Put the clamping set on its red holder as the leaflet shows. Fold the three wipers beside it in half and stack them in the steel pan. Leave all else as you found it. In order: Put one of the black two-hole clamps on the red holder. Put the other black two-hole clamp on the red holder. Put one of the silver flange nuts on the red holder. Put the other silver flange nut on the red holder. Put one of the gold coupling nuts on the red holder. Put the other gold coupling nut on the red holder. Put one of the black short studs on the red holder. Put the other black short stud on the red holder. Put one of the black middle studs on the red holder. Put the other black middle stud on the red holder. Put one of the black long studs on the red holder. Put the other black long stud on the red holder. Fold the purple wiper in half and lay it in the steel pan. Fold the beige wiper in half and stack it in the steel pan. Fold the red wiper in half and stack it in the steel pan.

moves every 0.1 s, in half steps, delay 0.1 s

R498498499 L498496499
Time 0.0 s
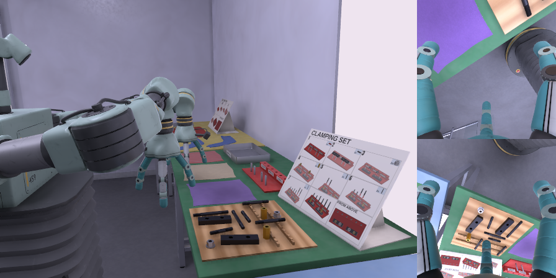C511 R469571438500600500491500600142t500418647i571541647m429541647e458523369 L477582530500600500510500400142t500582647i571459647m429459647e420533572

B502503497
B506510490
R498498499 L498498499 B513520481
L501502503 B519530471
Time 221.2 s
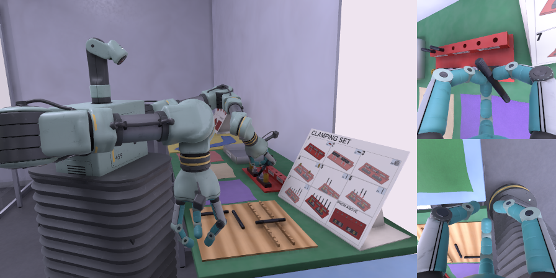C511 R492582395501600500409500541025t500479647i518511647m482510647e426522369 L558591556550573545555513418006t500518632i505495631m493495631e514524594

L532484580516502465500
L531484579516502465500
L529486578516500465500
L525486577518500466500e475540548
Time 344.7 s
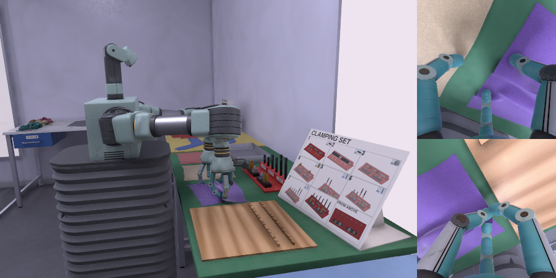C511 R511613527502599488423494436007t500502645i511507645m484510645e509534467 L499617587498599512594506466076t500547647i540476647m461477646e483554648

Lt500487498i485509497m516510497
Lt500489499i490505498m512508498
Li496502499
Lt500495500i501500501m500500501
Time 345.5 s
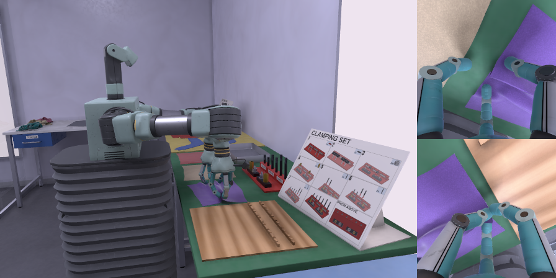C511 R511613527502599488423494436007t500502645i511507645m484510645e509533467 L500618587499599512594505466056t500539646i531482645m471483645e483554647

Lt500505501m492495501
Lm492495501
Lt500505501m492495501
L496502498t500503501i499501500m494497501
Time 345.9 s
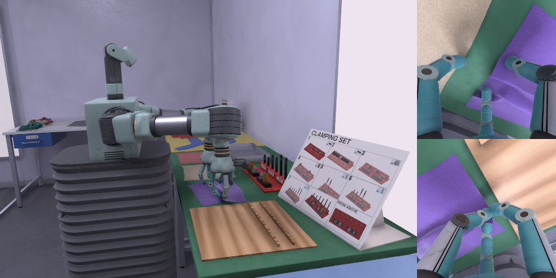C511 R511613527502599488423494436007t500502645i511507645m484510645e509533467 L500618587499599512594505466065t500541646i537479647m466481646e483554647

hold
L497502496t500499500i497502499m501501500
Lt500492499i490506498m510506499
L498504495t500487497i483509496m517510496
Lt500485496i483510495m518511495
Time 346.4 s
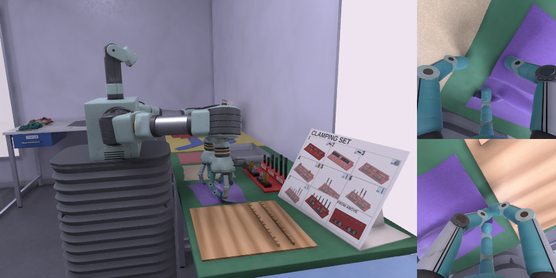C511 R511613527502599488423494436007t500502645i511507645m484510645e509534467 L500618586498599512594506466063t500539646i534481646m466480646e483554647

Lt500489498i490506498m511506497
L496498500t500508502i510494503m489494503
Lt500515504i515491505m485491505
Lt500515504i512493503m487493504
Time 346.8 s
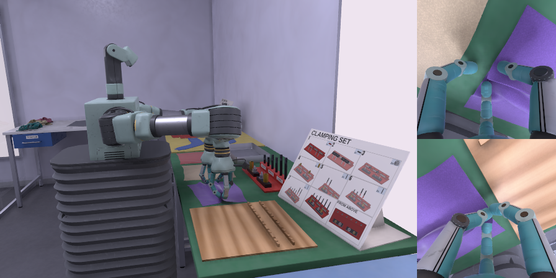C511 R511613527502599488423494436007t500502645i511507645m484510645e509533467 L499618586498599512594506466040t500529644i524486645m476486644e483555646

L498500499t500513503
Lm495497501
Lt500510502m495497501
Lt500501501i498501500m501501500
L501504498t500495500i493504499m507504499
Lt500491498i488507497m512507497
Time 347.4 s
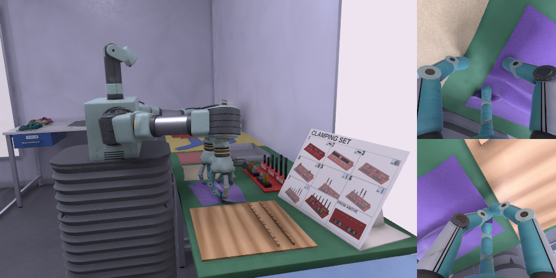C511 R511613527502599488423494436007t500502645i511507645m484510645e509534467 L499618586498599512594506466056t500536646i533481646m469482646e483554647

L499502497t500491498i489507497m512507497
Li494504499m506504499
Lt500506501i508496502m490495502
Lt500509502
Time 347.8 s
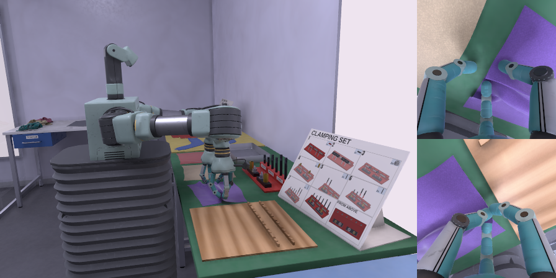C511 R511613527502599488423494436007t500502645i511507645m484510645e509534467 L500618585498599512594506466034t500528645i521488644m481489644e484554646

Lt500510502i508495502m490494502
Lt500510503m493496502
Lt500509502m495496501
L500498500t500509502m495496501
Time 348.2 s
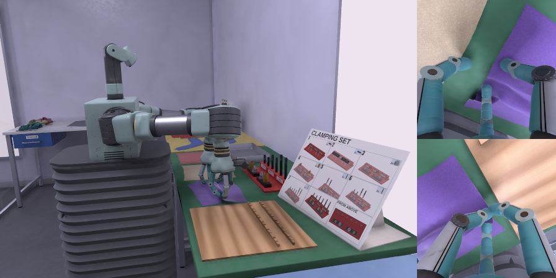C511 R511613527502599488423494436007t500502645i511507645m484510645e509533467 L499618586498599512594506466050t500533646i530483646m472484645e484554646

Lm495497501
Lt500508502
Lm497498501
hold
Lm498499501
Lt500499500i498501500m502501500
L498502499t500493498i492504498m508505498
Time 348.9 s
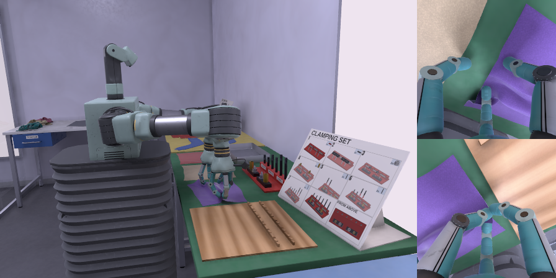C511 R511613527502599488423494436007t500502645i511507645m484510645e509534467 L499617586498599512594506466057t500537647i530483646m468481647e484554646

Lt500488497i487508496m514508496
Li488507496
Lt500493499i494503499m506504499
Lt500506502i509495503m493496503
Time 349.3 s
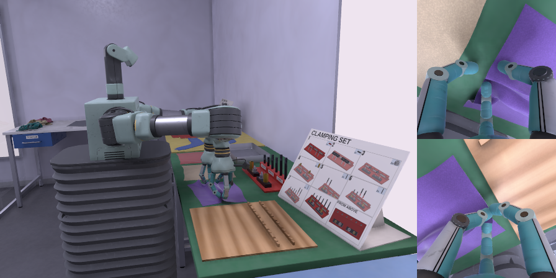C511 R511613527502599488423494436007t500502645i511507645m484510645e509534467 L500618585498599512594506466031t500527644i519489643m480488643e484554646

L498496499t500509503m491495503
Lt500510502
Lt500508502m495498501
Lt500505502i500500501m499500501
